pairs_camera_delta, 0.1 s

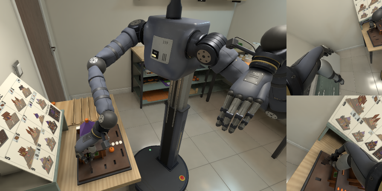R -244 279 702, -4 84 54, -97 10 -24, 2, tips 16 34 124, 24 50 126, 6 53 124, -10 43 56, -22 42 51. L 250 55 458, -3 84 54, 73 -34 58, 96, tips 15 12 123, 21 -106 124, 4 -106 125, -13 -107 122, -28 -104 102. Base. Camera 731, 3 -84 -54

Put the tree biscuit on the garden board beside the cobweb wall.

R: position x=+0 y=+5 z=+4 rotation rx=-0.1 ry=+0.0 rz=+0.0 grip=-2 thumb thumb_x=+4 thumb_y=+14 thumb_z=-5 index index_x=-1 index_y=-5 index_z=-2 middle middle_x=-1 middle_y=-6 middle_z=-3 ring ring_x=+0 ring_y=+0 ring_z=+0 little little_x=+1 little_y=-1 little_z=+1 | L: position x=+0 y=+0 z=+0 | base forward=+0 left=+0 turn_left=+0.0
